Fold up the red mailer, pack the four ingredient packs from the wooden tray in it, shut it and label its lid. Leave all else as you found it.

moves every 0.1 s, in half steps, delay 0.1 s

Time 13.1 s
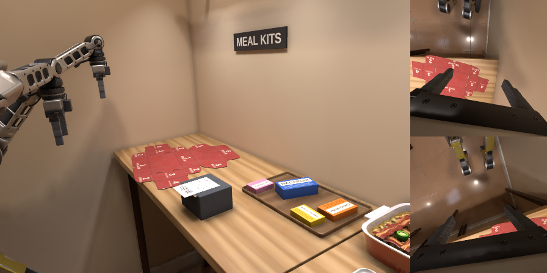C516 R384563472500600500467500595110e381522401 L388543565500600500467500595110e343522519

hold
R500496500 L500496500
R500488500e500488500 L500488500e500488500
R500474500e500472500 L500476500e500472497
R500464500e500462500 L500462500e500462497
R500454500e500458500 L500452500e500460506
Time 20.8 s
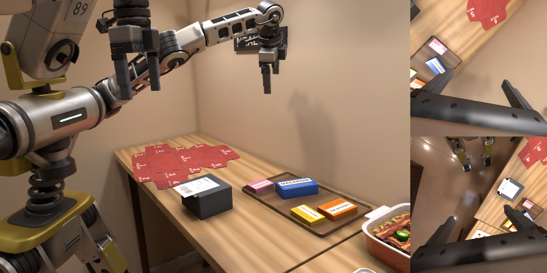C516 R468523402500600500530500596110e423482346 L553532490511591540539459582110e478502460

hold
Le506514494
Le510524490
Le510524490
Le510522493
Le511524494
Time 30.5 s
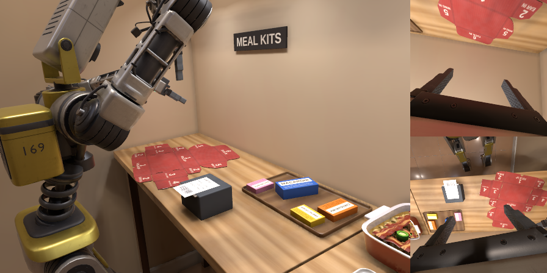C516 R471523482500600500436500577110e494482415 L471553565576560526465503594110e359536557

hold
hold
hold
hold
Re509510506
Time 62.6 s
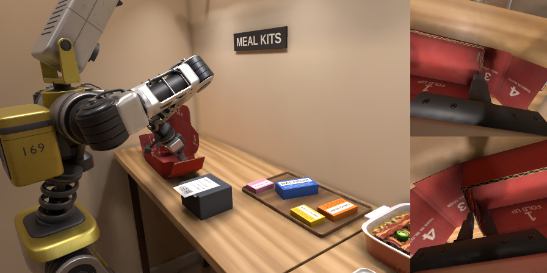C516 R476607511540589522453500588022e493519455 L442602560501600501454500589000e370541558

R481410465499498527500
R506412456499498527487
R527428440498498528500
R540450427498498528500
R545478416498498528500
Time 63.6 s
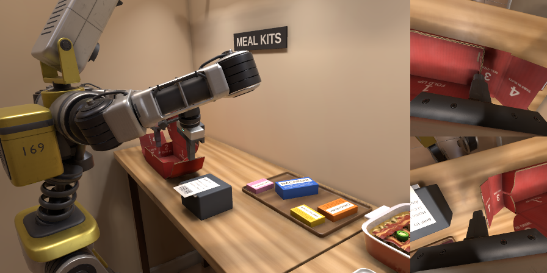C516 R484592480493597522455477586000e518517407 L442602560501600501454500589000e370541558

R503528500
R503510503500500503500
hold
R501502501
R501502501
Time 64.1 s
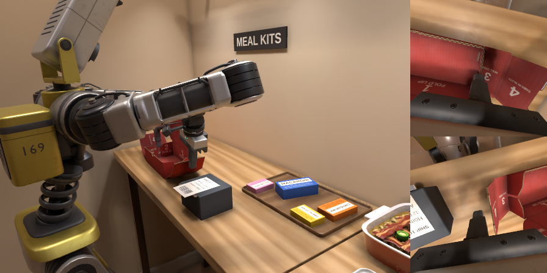C516 R484597479489597522455475586000e519522405 L442602560501600501454500589000e370541558

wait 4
R503502506
hold
hold
hold
R489496534513498507500
R478490563527498515515
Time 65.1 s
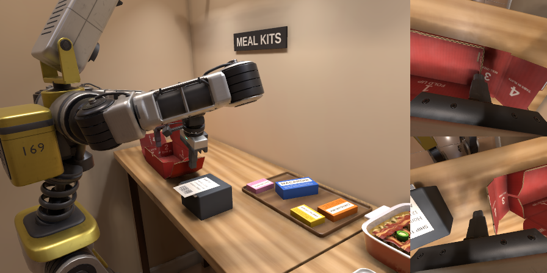C516 R484597480489597522455475586000e519522406 L442602560501600501454500589000e370541558

R478494560531498516500
R482502544531500516540e504526487
R484510534533500518534
R485518533531500516540
R491518538531498502500
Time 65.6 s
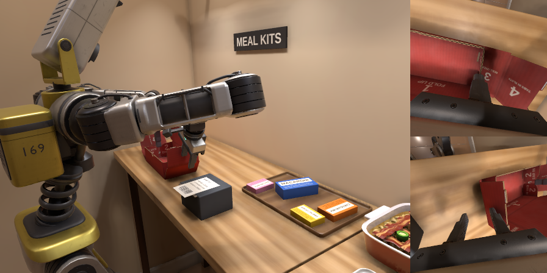C516 R479596493475584548460446574049e520529404 L442602560501600501454500589000e370541558

R494514547532498487505
R492510551528498477500
R494506552524498473491
R494502552514502469500
R492498551504506465492
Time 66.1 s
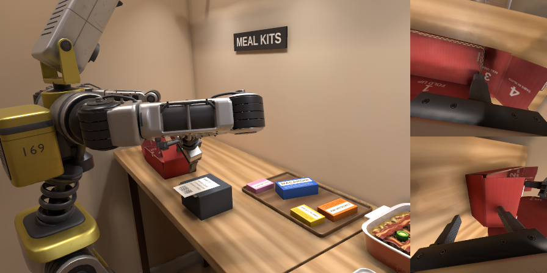C516 R476599504482571569451433556074e520539407 L442602560501600501454500589000e370541558

R490498551498508462500
R488500547495510462494
R491504533488512466500
R493510516483516472500
R497522506478518476500
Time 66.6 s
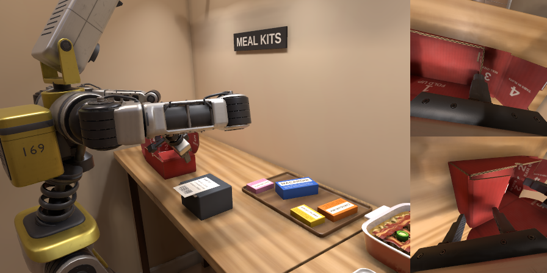C516 R472598516514574566436456563060e513540433 L442602560501600501454500589000e370541558

R497532503474518481496
R499536499474518483500
R499538496476516488494
R501534493477516489500
R501530493479514490491
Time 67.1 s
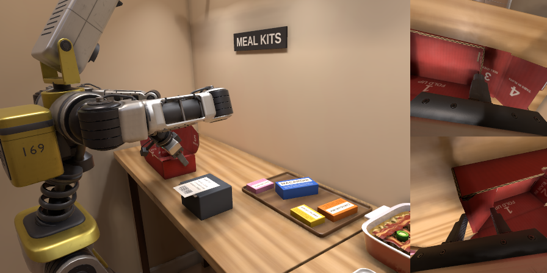C516 R472606515537581545443482580051e503540448 L442602560501600501454500589000e370541558

R504522490480514492500
R503518491483512492490
R506514491487508493489
R506512491491506497490
R507508490494504500490
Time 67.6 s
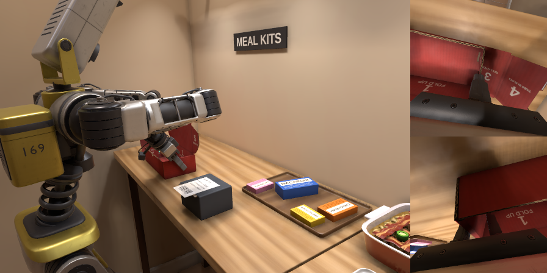C516 R472610513547583528451498587031e498541453 L442602560501600501454500589000e370541558

R507508490496502499490
R508504491498500493500
R506500494501500490490
R504500496498500493491
R504502499
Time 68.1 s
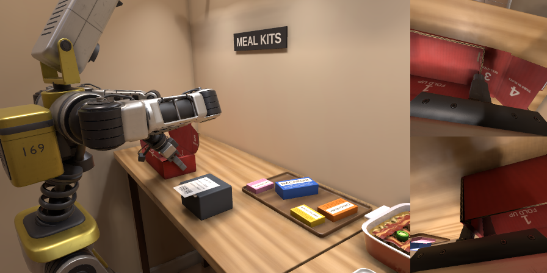C516 R473609511551581529453498588014e498540453 L442602561501600501454500589000e370541558

R503502500499500499495
R503502500499500499500
hold
R503504503
R503518503501498496500
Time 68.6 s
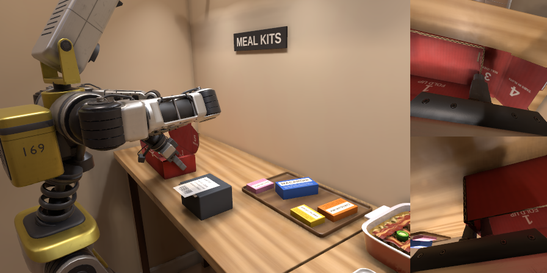C516 R473609510552581528453500588009e498540453 L442602561501600501454500589000e370541558

R503532503503498494500
R501544501501500496500
R501550501
R500542500
hold
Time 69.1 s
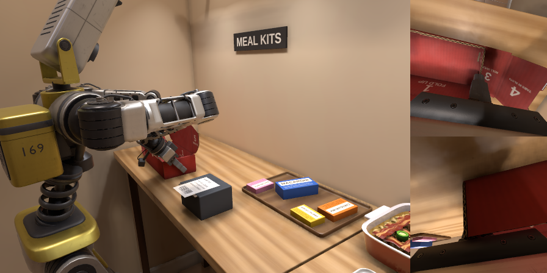C516 R473612511554579529453500588010e496542454 L442602560501600501454499589000e370541558

R501538501
hold
R501534501 L500516503
R501516501 L497482503e501484501
R503500503 L497442506
R503496503 L495406514
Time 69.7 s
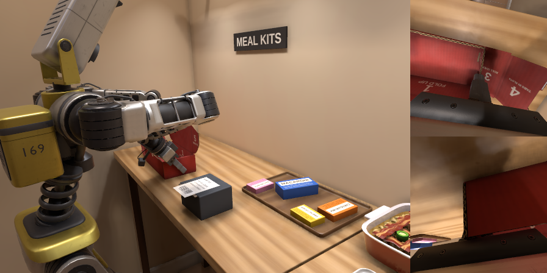C516 R473612510553580528453500588009e497542454 L442601560500600500454500589000e370540558

R504496499 L489402520
R511498486 L492440517
R522500468 L500482508
R534500450 L506500503
R543500438 L507500501
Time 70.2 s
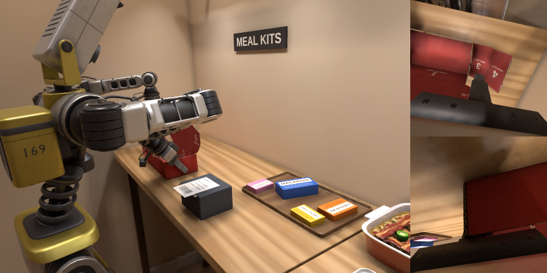C516 R476612506554579529453500588009e502540449 L441583564500600500454500589000e369534558

R544500434 L506500503
R543502436 L506500503
R536502446 L504500501
R526502459 L504504501497500500500
R515510479 L503524503490500496500
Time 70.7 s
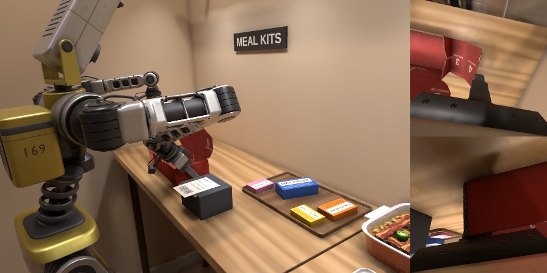C516 R487611491554579529453500588009e511537437 L442583565500600500454500589000e370534558

R506518494 L501544501481498490500
R503520497 L500550500479498488500
L501548501480500489500
L501540501481500490500
L500530500486498492500
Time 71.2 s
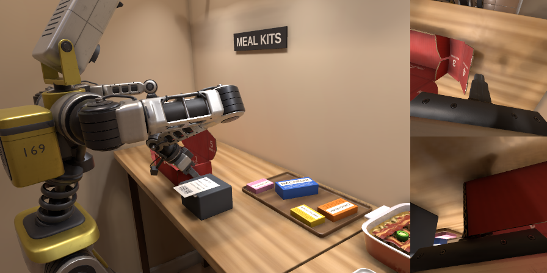C516 R488612488553580529453499588009e512537434 L443593565508599485454517587000e368539558

L500516500
hold
hold
hold
hold
L518494473486502492500e503500500
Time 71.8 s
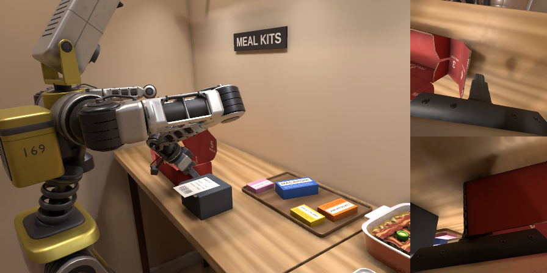C516 R488612488553580528453500588009e512537434 L442597565512597479454524585000e366541558

L533490448471502486515e506502500
L532494450467500485500
L523502461467500482535
L519510469467500482500
L516516471470500482534
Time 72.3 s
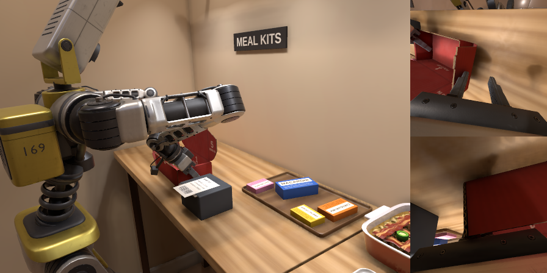C516 R488612488553580528453500588009e512537434 L449596554524586455460551576049e367544558

L525516471483500475500
L532512470494500466505
L538508467502502463500
L539506465509502464491
L538502464519498471500
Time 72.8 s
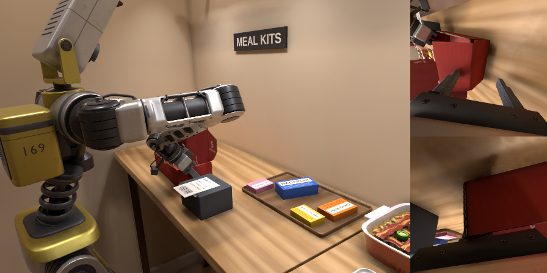C516 R488612488553580528453500588009e512537434 L457599545545571446478567571083e363550557

L533498465528494477483
L532496464531492482500
L529498464531492485477
L519504474534488491500e500482503
L505512486532484498500
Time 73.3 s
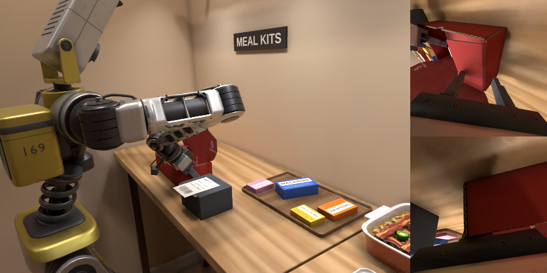C516 R488612488553580528454500589009e512537434 L465598536561573469485549586060e360550556

L500520492531482505500
L497530497530482509497
L497532503527482512500
L496536504523482514494
L494530509521484512500
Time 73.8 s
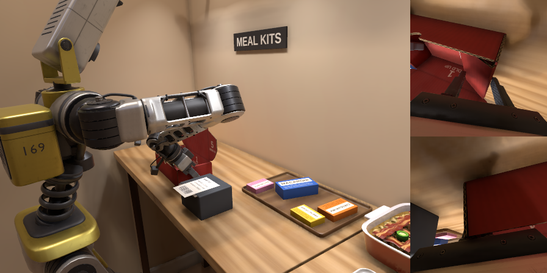C516 R488612488553580528454500589009e512537434 L465604535559581501468523592051e364549557

L493528507520484511490
L493520510519486510500
L493516510516488510489
L495514511513490507500
L494512509509494506490
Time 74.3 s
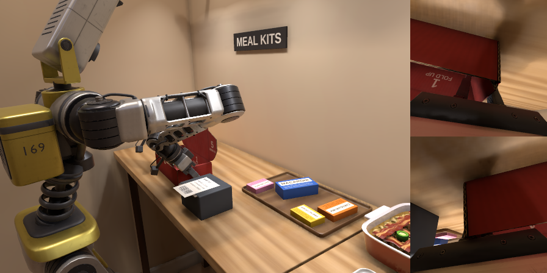C516 R488612488553580528453500588009e512537434 L463609536550583522455503589031e371552557

L495508511504496504500
L495506511501498501490
L495502511503500497500
L497496506504500493500
hold
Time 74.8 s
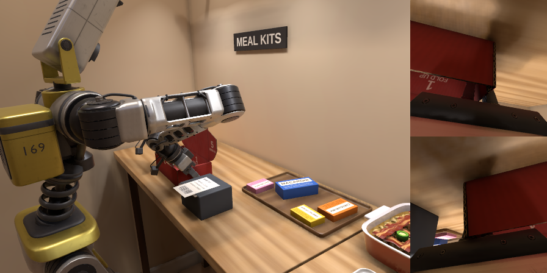C516 R488612488553580528453500588009e512537434 L462610538551582526453500588014e371553557

hold
hold
L500498506501500499493
hold
hold
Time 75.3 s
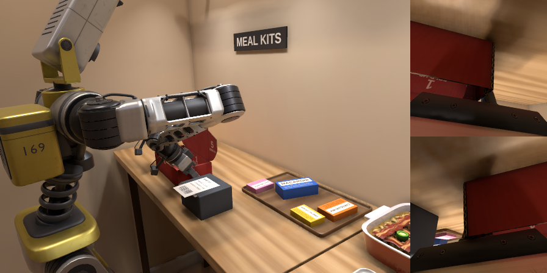C516 R488612488553580529453499588009e512537434 L461610538552581527453500588010e370554557

hold
L503506503501500499500
L501520501503500494500
L501532501503500494500
R500516500501498496500 L499544501
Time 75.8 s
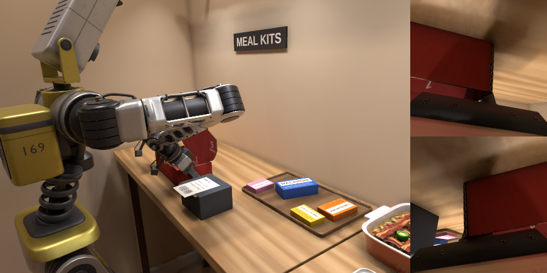C516 R488612488553580528453500588009e512537434 L462610539555578529453500588009e369554556

L497548500
hold
hold
hold
hold
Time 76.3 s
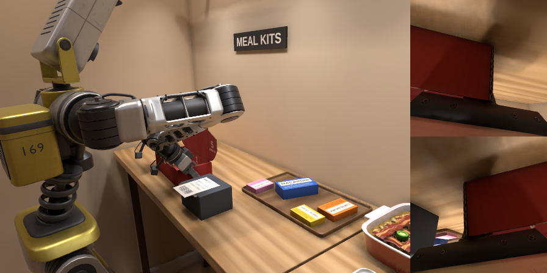C516 R488612488553580528453500588009e512537434 L462612539555579529453500588009e369555556

R503502503500500500500 L503504503500500500500
hold
hold
hold
hold
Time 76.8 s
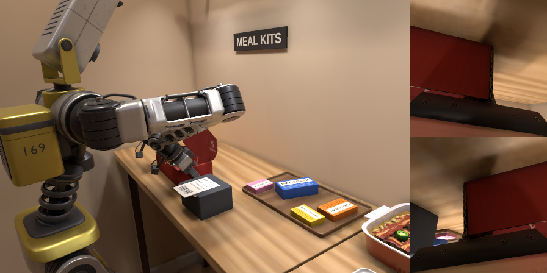C516 R489612488552581528454500589009e512537434 L462612539554579529453499589009e369555556

R500500500500500500500 L500500500500500500500
hold
hold
hold
R500502500500500500511 L500502500500500500511
hold
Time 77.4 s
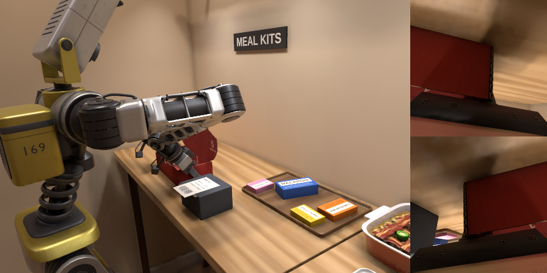C516 R489612488552580528454500589009e512537434 L462612539554579529454500589009e369555556

L500502500
hold
hold
R499494501501498496500 L499502499
R496484501 L494500497500498497500
R493466499 L490478496500498500500
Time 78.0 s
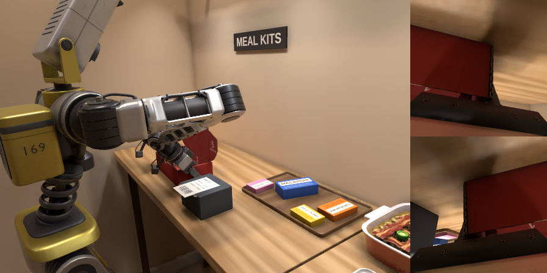C516 R489611488553580528453500588020e512536434 L462611539554579529454500589020e369555556

R489448495499500504500 L487448493497500506500
R486432492494500509500 L486424492494500509500
R484422490493500510520 L483414492495500511514
R491424478490500516500 L466430520492500517500
R506434459486500526524 L447458558488500524514
